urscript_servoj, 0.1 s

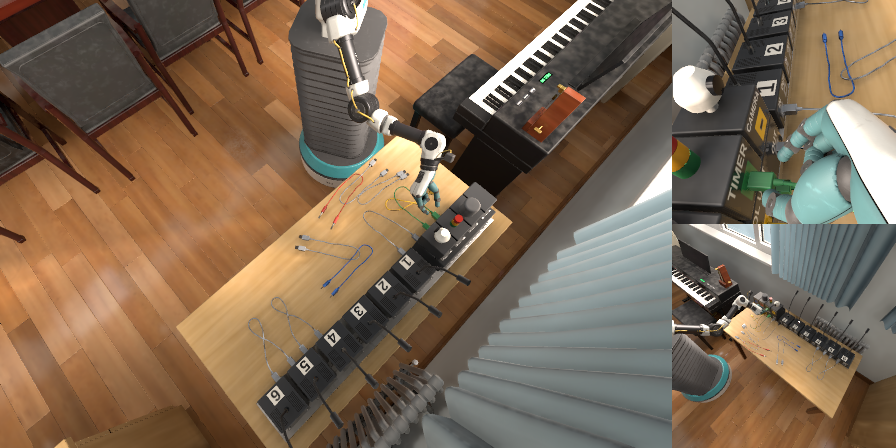R joints 33 37 65 -16 -77 136, 520 -680 151, 63 -40 -67, -63 -76 -14, 17, tips 14 24 124, 15 69 125, 6 43 67, -10 40 59, -21 39 54. Torso joints 325. Base. Camera 324 -1207 1199, -10 33 -94, 96 29 0
servoj([0.5784, 0.6383, 1.1264, -0.2875, -1.3465, 2.3767])
rq_move(210)
set_thumb([0.014, 0.024, 0.124])
set_index([0.015, 0.069, 0.125])
set_middle([0.006, 0.043, 0.067])
set_ring([-0.010, 0.040, 0.059])
set_little([-0.021, 0.039, 0.054])
set_torso([0.325])
set_base([0.000, 0.000, 0.0000])

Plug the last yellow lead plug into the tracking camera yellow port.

servoj([0.3817, 0.7535, 1.4209, -0.1196, -1.4203, 2.3435])
rq_move(212)
set_thumb([0.015, 0.025, 0.125])
set_middle([0.006, 0.043, 0.073])
set_ring([-0.010, 0.040, 0.062])
set_little([-0.021, 0.039, 0.056])
set_base([0.000, 0.000, -0.0004])
